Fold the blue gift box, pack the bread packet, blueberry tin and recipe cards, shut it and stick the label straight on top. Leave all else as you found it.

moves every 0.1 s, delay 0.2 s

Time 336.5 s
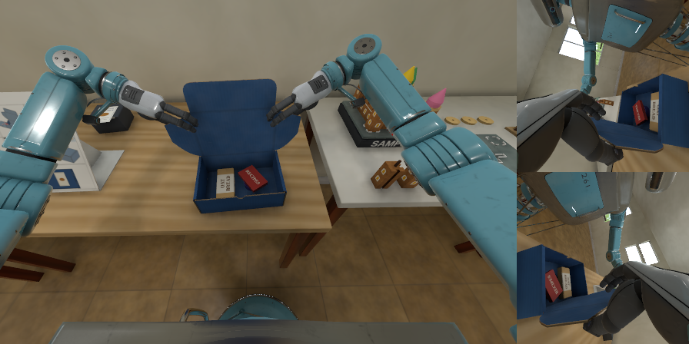C551 R516576351446582521429470436060t515511624i521585625m504587625e579560296 L450576345549581532418531548062t515491624i521415625m504414625e394568281 E500552

R500501497498518499500t501516499i500489500m500493500 L501501498497482501500t501484499i500511500m500507500
R500501496497517499500t501515498i500489499m500492499 L501501496497483501500t501485498i500511499m500507499
R499501496497517499500i500492499m500491499 L502500495497484500500t501488498i500509499m500507499
R499500495497516499500t500505499 L502500495497484500500t501494499m500507499e486499484
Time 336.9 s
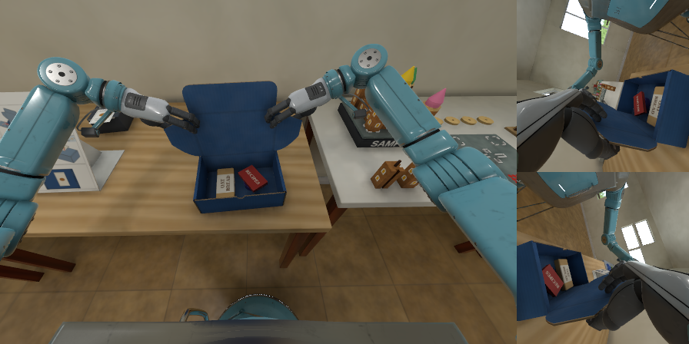C551 R516577351454583531415470456042t515522624i521575625m504583625e588566291 L450577344538583540408530525042t515479624i521425625m504419625e388571274 E500552

R499500494496516499500t501504500i500497500m500492500 L503500495496484500500t501496500i500503500m500506500e486497485
R499500494496516500500t501507499i500495499m500493499 L503500495496484500500t501494499i500504499m500506499
R498501495495516500500i500497500 L503500495495484499500t501497500i500502500m500504500
R497501495495516500500t502505499i500497500m499494499 L504500496495484499500t501497500i500502500m500505500
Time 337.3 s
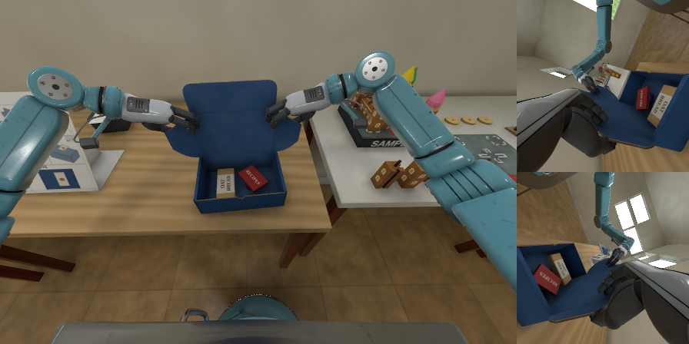C551 R516577349463586536407469478032t514526623i521569624m505576625e594569287 L451577342529586543405531502031t515474623i521431624m505425625e383570268 E500552

R496500495494516500500t503505499m499495500e510497495 L504501496495485499500t501497500
R496501496494515500500t504509498i500496499m499494499 L505501496494485499500t502491498i500505499m499505499
R497501497494514500500t504510498i500496499m500496500 L504501497494486499500t503490498i500505499m499504499
R496501497495513500500t504511498i500495499m500495500 L505501498495488498500t503489497i500507499m500505499
